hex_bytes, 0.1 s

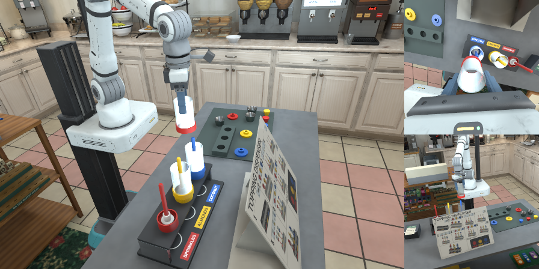R -77 336 697, 0 100 1, 0 1 -100, 57. Base. Camera 690, -3 54 84, 100 6 0

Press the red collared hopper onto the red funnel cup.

7C49217B180C80283C906800800800
